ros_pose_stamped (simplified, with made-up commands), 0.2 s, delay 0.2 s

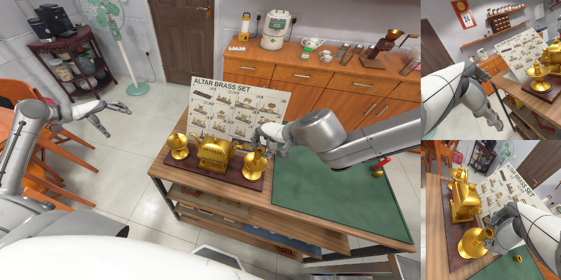R 506 -43 175, -1 0 -100, 71 71 0, 20, tips 15 31 134, 27 71 135, 7 64 133, -11 47 60. L 466 524 177, 25 -38 -89, -88 30 -38, 104, tips 9 10 133, 25 -112 135, 6 -113 135, -11 -113 131. Base. Camera 127 25 652, 60 19 -78, 30 -95 0
right_pose: {position: {x: 0.5058, y: -0.0432, z: 0.1749}, orientation: {x: -0.381, y: -0.924, z: 0.001, w: 0.003}}
right_gripper: {position: 0.0201}
right_thumb: {thumb_x: 0.0154, thumb_y: 0.0308, thumb_z: 0.1336}
right_index: {index_x: 0.0266, index_y: 0.0706, index_z: 0.1354}
right_middle: {middle_x: 0.0067, middle_y: 0.0637, middle_z: 0.1333}
right_ring: {ring_x: -0.0109, ring_y: 0.0471, ring_z: 0.0601}
left_pose: {position: {x: 0.4664, y: 0.5238, z: 0.1771}, orientation: {x: 0.543, y: -0.806, z: 0.234, w: 0.002}}
left_gripper: {position: 0.1037}
left_thumb: {thumb_x: 0.0088, thumb_y: 0.0100, thumb_z: 0.1331}
left_index: {index_x: 0.0249, index_y: -0.1124, index_z: 0.1349}
left_middle: {middle_x: 0.0065, middle_y: -0.1126, middle_z: 0.1353}
left_ring: {ring_x: -0.0113, ring_y: -0.1132, ring_z: 0.1313}
base: {forward: 0.0000, left: 0.0000, turn_left: 0.000}

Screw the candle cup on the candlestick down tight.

right_pose: {position: {x: 0.5047, y: -0.0424, z: 0.1737}, orientation: {x: -0.382, y: -0.924, z: 0.001, w: 0.004}}
right_gripper: {position: 0.0271}
right_thumb: {thumb_x: 0.0152, thumb_y: 0.0269, thumb_z: 0.1328}
right_index: {index_x: 0.0267, index_y: 0.0740, index_z: 0.1354}
right_middle: {middle_x: 0.0067, middle_y: 0.0690, middle_z: 0.1335}
right_ring: {ring_x: -0.0109, ring_y: 0.0465, ring_z: 0.0605}
left_pose: {position: {x: 0.4664, y: 0.5239, z: 0.1772}, orientation: {x: 0.543, y: -0.806, z: 0.234, w: 0.002}}
